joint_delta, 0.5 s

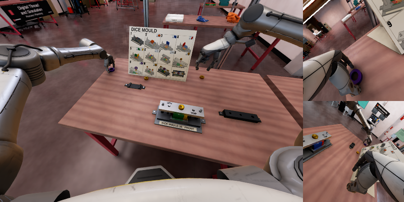R joints 71 84 -57 103 124 -68 -41, 602 -348 154, 0 -1 -100, 29 96 0, 26, tips 14 22 134, 17 80 135, 6 47 80, -11 44 71. L joints 87 42 -96 59 94 -37 19, 879 235 15, 0 0 -100, -95 32 0, 39, tips 12 -13 134, 16 -90 135, 7 -47 80, -11 -44 71. Torso joints 633. Base. Camera 133 -9 468, 64 -7 -77, -10 -99 0

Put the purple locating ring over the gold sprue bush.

R500500500500500500500499t500501500i500499500m500500500r500500499 L500500500499500500499492t501497500i500509500m500500500r500500500 B500500500
